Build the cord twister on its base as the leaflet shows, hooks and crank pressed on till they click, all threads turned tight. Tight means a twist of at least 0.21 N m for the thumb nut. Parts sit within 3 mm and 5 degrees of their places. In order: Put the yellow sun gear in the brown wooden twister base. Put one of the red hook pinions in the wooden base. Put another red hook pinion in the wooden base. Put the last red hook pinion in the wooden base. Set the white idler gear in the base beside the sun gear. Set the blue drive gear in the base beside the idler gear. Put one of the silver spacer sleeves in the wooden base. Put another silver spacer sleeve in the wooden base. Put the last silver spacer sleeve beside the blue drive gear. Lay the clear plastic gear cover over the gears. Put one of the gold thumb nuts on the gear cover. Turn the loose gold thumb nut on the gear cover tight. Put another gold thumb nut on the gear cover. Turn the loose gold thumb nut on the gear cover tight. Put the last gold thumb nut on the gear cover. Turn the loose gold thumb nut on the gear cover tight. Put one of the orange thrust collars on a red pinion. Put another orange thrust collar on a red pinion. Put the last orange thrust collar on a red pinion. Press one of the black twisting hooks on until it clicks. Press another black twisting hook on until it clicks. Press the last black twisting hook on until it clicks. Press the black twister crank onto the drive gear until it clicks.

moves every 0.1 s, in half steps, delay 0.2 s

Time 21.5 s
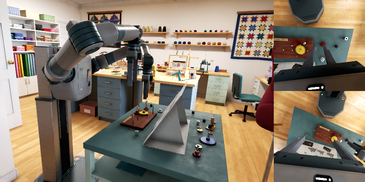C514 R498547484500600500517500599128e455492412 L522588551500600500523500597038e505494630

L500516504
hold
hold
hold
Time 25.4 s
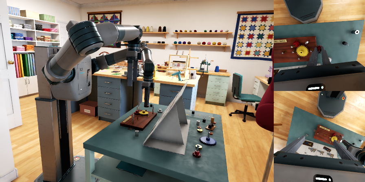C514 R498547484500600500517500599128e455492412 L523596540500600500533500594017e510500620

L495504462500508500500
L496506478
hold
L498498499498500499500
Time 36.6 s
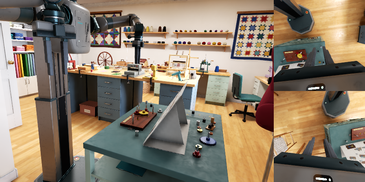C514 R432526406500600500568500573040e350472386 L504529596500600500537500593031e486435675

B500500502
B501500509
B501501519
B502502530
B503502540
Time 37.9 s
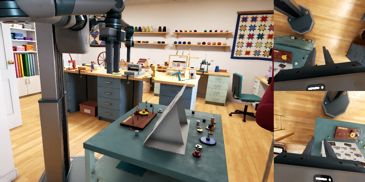C514 R482526435500600500538500593040e408472386 L482529638500600500502500600031e441435704

B506504578
B505504575
B505504571
B504504565
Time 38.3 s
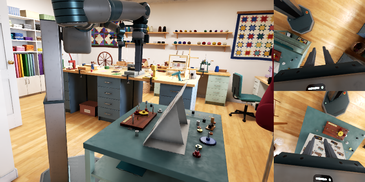C514 R508526463500600500515500599040e448472398 L460529661500600500478500598031e405435715

B504503558
B503502549
B503502540
R499500497 B502502530
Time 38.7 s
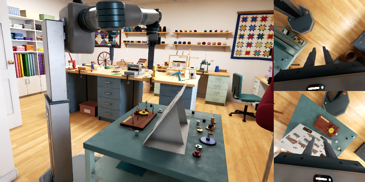C514 R523526489500600500496500600040e478472415 L439529674500600500460500592031e373435717

B501501519
B500500508
hold
hold
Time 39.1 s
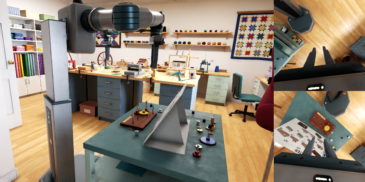C514 R528526501500600500488500599040e491472425 L429529679500600500453500588031e358435716

hold
hold
hold
hold
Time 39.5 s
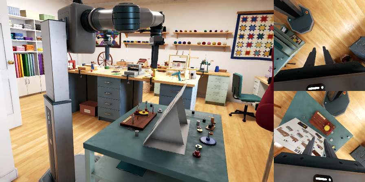C514 R528526501500600500488500599040e491472425 L429529678500600500453500588031e358435715

hold
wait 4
R499496502500498500500
R503494508498494499500
R510490516496488498500
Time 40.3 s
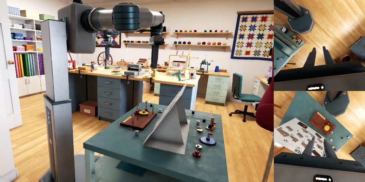C514 R528526501500600500488500599040e491472425 L429529678500600500453500588031e358435716

R515488528496480496500e546468525
R520486541494472495500e560456532
R519486556494466495500e573454546
R515490572495460497500e584460555
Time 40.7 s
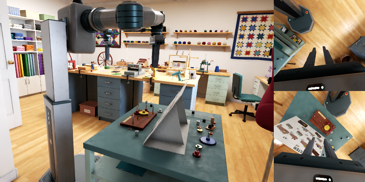C514 R530525503501600499482502598040e495469427 L429529678500600500453500588031e358435716

R512494584496456498500e591468568
R506500595498452499500
R497508601499452502500
R487512603501454503500e584494587 Le503500499
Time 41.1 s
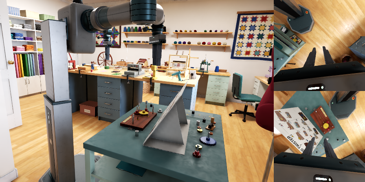C514 R534523515504600495460506591040e509462436 L429529678500600500453500588031e358435716

R479516601504456506500e578504586
R473518594505460507500e564518579 Le502502501
R472518582506466505500e552522571
R473516563506474505500
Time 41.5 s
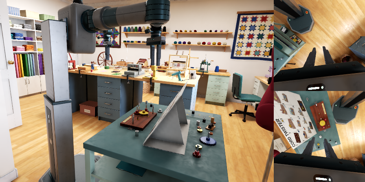C514 R533525533503600496436505576040e524460450 L429529679500600500453500588031e358435715

R479510543505482503500
R486504524504490502500
hold
hold
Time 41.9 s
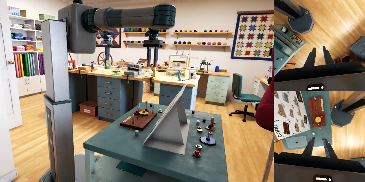C514 R528529545500600499423501563040e532463461 L429529679500600500453500588031e358435716

hold
hold
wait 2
R499500497
hold
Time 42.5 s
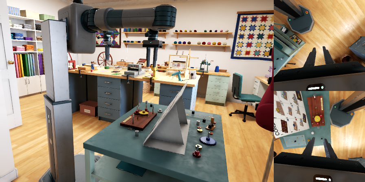C514 R528529547500600500422500562040e532463462 L429529678500600500453500588031e358435716

hold
R498498499
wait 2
R504500478500520500497
R512500453500542500497
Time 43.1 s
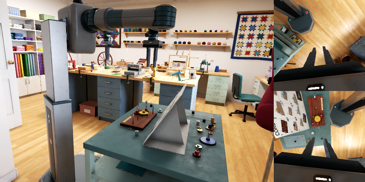C514 R528529546500600500422500562040e532463461 L429529678500600500453500588031e358435716

R521502426500564500500
R526502412500576500500
R530504403500586500500
R531504397500590500500
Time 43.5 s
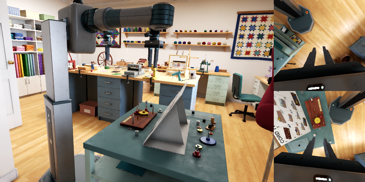C514 R530529540500600500436500577037e527463455 L429529679500600500453500588031e358435716

R532504395500592500500
R532502395500592500500
R532502395498594499500
R532504395498594499500e432490448
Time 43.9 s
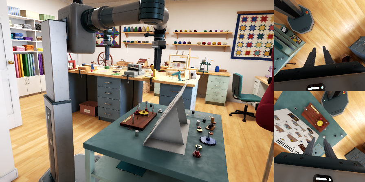C514 R536530522499600500485500599037e514460440 L429529678500600500453500588031e358435716

R532504395498594499500
R532504395499594497500
R532504395498592499500
R532504395498592499500
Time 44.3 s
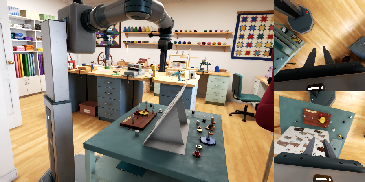C514 R542531504499600500542500591037e501457430 L429529678500600500453500588031e358435716

R532504395500592500500e453492477
R532504395499594497500e455496478
R532502395499594497500e459500479
R532502395498594499500
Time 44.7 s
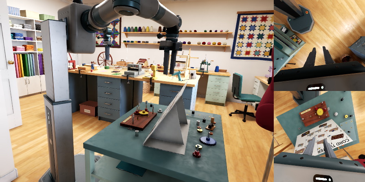C514 R549533485499600500585501553037e490455424 L429529678500600500453500588031e358435716

R532504395498592499500
R532504395498594499500
R532502395498594499500e483498494
R532502395498594499500e488500496
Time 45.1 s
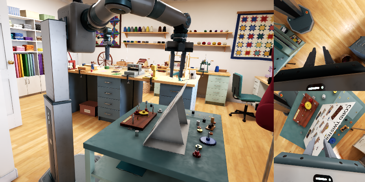C514 R555534466499600500600501497037e484454421 L429529678500600500453500588031e358434716

R532504395499592497500e498504499
R532506395498592499500e502502501
R532516400498590499500e507504504
R529532405498584499500e519506507
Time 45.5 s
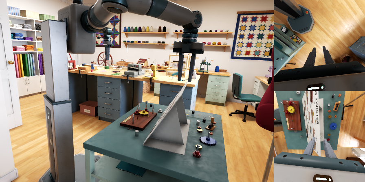C514 R561535448499600500582501443037e482454420 L429529678500600500453500588031e358435715

R526558417498574499500e524512510
R521582430498562499500e531514513
R515604443498550499500e538518517
R512614453496542498500e544522520
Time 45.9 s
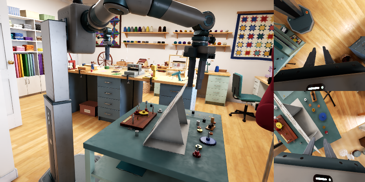C514 R567540430499600501542501409037e484455421 L429529678500600500453500588031e358435716

R512620459496538498500e551526523
R512622463499536497500
R509622469499530497500
R507618472499524497500
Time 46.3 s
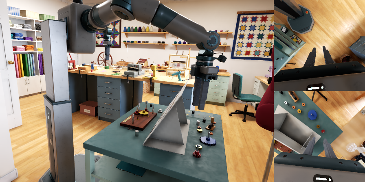C514 R570560421499600500513501401037e492459425 L429529678500600500453500588031e358435716

R504608479498516499500
R503596486498510499500
R500580491
R501562494496504498500
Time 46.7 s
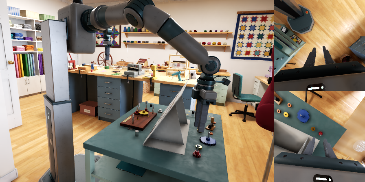C514 R572582416499600501497501400037e505464433 L429529678500600500453500588031e358435716

R498538495
hold
hold
hold
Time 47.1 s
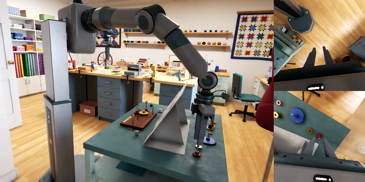C514 R572594415499600500494500400037e516469442 L430529678500600500453500588031e357435716

hold
hold
hold
R498496504
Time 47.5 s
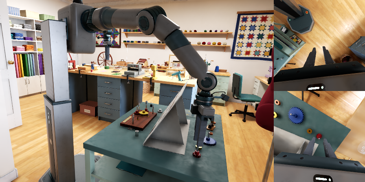C514 R572595414500600500493500400037e516470443 L429529678500600500453500588031e357435716

R497496505
hold
hold
hold
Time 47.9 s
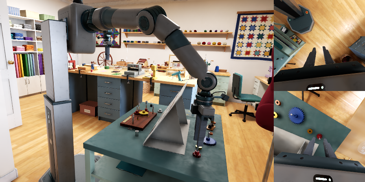C514 R572595415500600500494500400037e516469443 L429529678500600500453500588031e358435716

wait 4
R496496500
hold
R496496498
hold
hold
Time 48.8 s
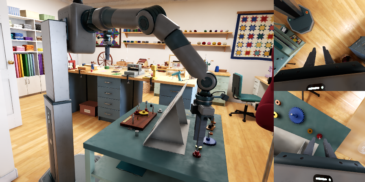C514 R572595415500600500494500400037e516469443 L429529678500600500453500588031e358435716

hold
R498514499501498498500
R500534500
R500548500
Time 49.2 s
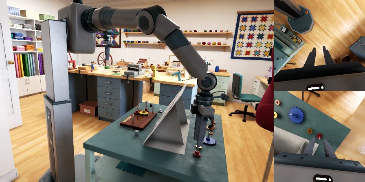C514 R572595415500600500494500400037e516469443 L429529678500600500453500588031e358435716

R500552500e523560534
R500546500e512558526
R496536498
R496520500
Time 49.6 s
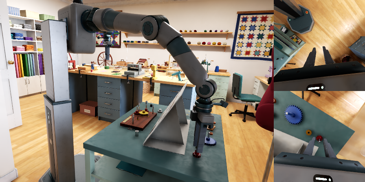C514 R573603415500600500494500400037e521476448 L430529678500600500453500588031e358435716

hold
hold
hold
hold
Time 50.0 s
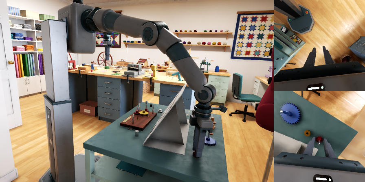C514 R572607415500600500494500400037e521482450 L429529678500600500453500588031e358435716

R498498499500500500463
hold
hold
hold
hold
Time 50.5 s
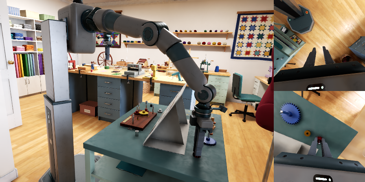C514 R573607415500600500494500400017e521482451 L429529678500600500453500588031e358435716

hold
R497470501
R496440503e478440460
R494408504
R493390505502502501500
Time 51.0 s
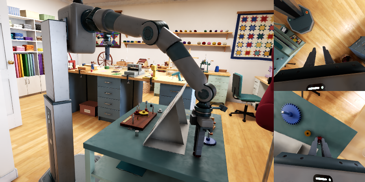C514 R573605415500600500494500400017e521481450 L430529678500600500453500588031e358435716

R491378509
R490372511502504501500
R487372516500506500500
R487372522500508500500
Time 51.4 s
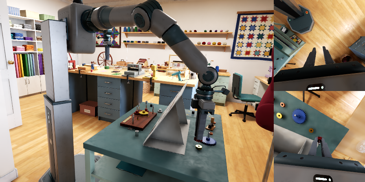C514 R572586416500600500493500400017e512466438 L429529678500600500453500588031e357435716

R482372531500508500500
R477374538502510501500
R474376543502512501500
R473378545502512501500
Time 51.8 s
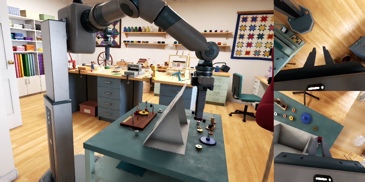C514 R570564420501600500489500401017e497455428 L429529678500600500453500588031e358435716

R471384548501514503500
R468392555501516503500
R460414572501520503500e462464490
R453438586502524501500e466470492
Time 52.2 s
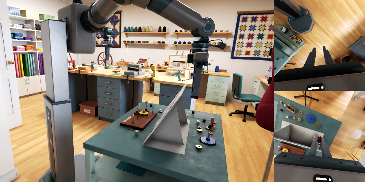C514 R566543428501600500480500402017e487445423 L429529678500600500453500588031e358435716

R446468600502528501500e478478496
R443494606502532501500e489484499
R442522607502532501500
R445546602502530501500
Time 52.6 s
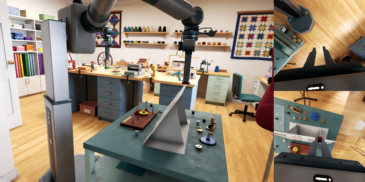C514 R558533443501600499466500406017e480439422 L429529678500600500453500588031e358435716

R448568595504528502500
R451580589504526502500
R454586584502524501500
R454586584500524500500e550534516
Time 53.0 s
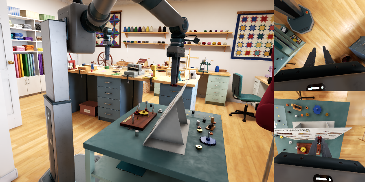C514 R549542461501600500449500414017e481438422 L429529678500600500453500588031e358435716

R454586582500524500500
R454586582500524500500
R454588582502524501500
R454588584502524501500
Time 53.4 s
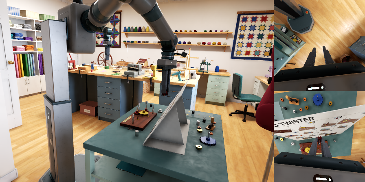C514 R542557475500600500437500423017e489443425 L429529678500600500453500588031e358435716

R455588585501526498500
R456588583501526498500
R455586581500524500500
R457582577500522500500
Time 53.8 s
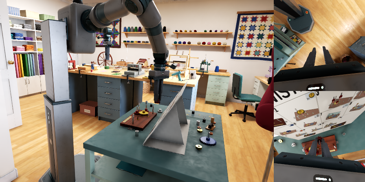C514 R534574490500600500426500433017e501452431 L429529678500600500453500588031e358435716

R461574570500520500500
R466564564501520498500
R471552550500516500500
R477542538500512500500
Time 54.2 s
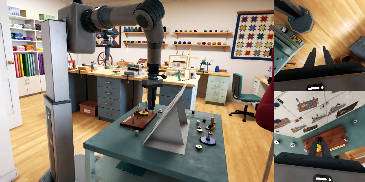C514 R528588504500600500417500444017e513464439 L429529678500600500453500588031e358435716

R487524522
R493510510
R496500503
hold
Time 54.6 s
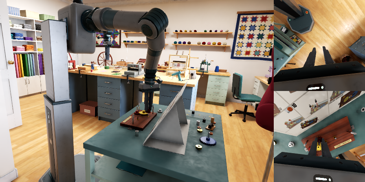C514 R524596510500600500414500450017e519472446 L429529678500600500453500588031e358435716

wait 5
R498498499
R499500497
hold
hold
hold
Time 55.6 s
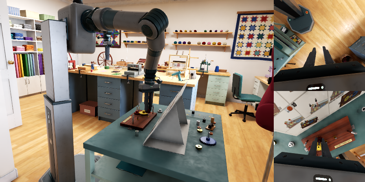C514 R524596510500600500414500450017e519473446 L429529678500600500453500588031e358435716

R500502500
R502506501501502498500
R502508501
R500508500
R498508499
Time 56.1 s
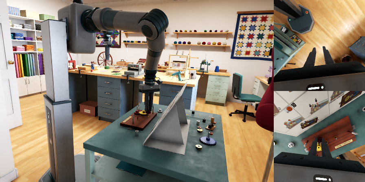C514 R525597510500600500413500450017e519473446 L429529678500600500453500588031e358435716

R498510499
R498512499
R499514497
R499512497
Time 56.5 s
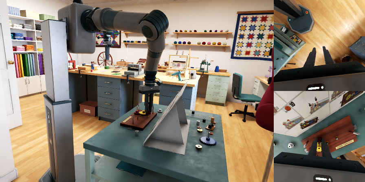C514 R525598510501600500413501450017e519474447 L429529678500600500453500588031e358435716

R499510497500500500500
hold
hold
hold
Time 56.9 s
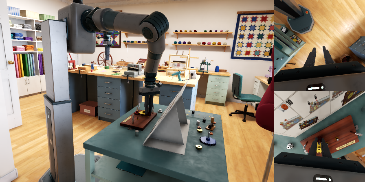C514 R525601510500600501413501450017e520475448 L429529678500600500453500588031e358435716

R499504497
R499510497
hold
R499504497500500500514
hold
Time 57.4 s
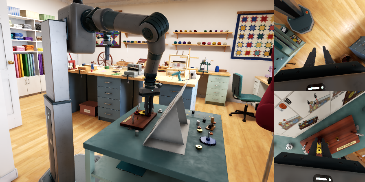C514 R525602510500600501413501450017e520476448 L429529679500600500453500588031e358435716

R498500499
hold
hold
R497498501
hold
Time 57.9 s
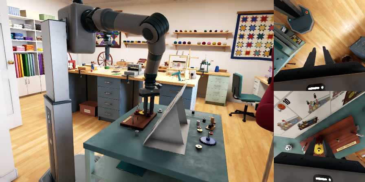C514 R525603510500600501413500450031e520476448 L429529678500600500453500588031e358435716

hold
R498472499
R497444501
R502416505498498499500
R505408512498496499508
R519414529500492500500
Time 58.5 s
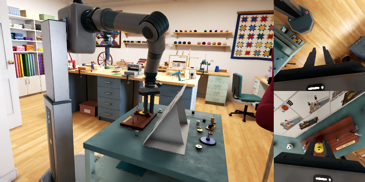C514 R525599510500600501413501450031e519474447 L429529678500600500453500588031e358435716

R534430548500488500500
R549454572500484500500
R560480586500480500500e548536560
R564504592500478500500e556546575
